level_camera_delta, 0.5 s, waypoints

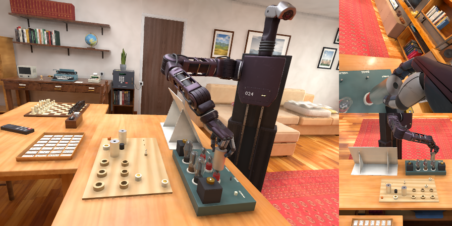R 205 294 580, 2 100 1, 83 -1 -56, 32, tips 13 16 104, 20 61 106, 5 61 105, -8 35 47, -18 35 42. Base. Camera 1259, 2 28 96, 100 -8 0

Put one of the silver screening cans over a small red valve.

R501548501500500500485t502519495i499490498m500491497r500500500l500500500 B500500500
